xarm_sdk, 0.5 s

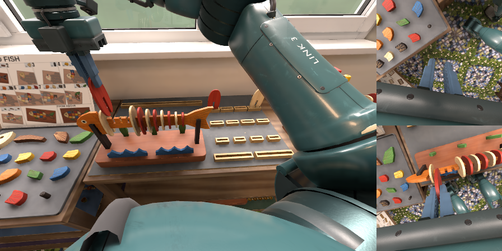R 477 50 1015, -1 0 -100, -36 -93 1, 5. L 343 311 989, 1 1 -100, -92 -39 -1, 17. Base. Head -24 45. Camera 104 -32 1172, 65 -29 -71, -41 -91 0
right.set_servo_cartesian([476.5, 50.3, 1014.8, 179.7, 0.3, -21.2])
right.set_gripper_position(39)
left.set_servo_cartesian([343.4, 311.0, 989.5, -179.5, 0.3, -67.1])
left.set_gripper_position(132)
base.move(0.0, 0.0, 0.0)
head.move(-24.0, 44.9)

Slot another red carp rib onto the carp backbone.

right.set_servo_cartesian([476.3, 50.4, 1001.2, 180.1, 0.4, -20.2])
right.set_gripper_position(38)
left.set_servo_cartesian([343.4, 310.5, 989.6, -179.5, 0.3, -67.1])
base.move(0.0, -0.1, 0.0)
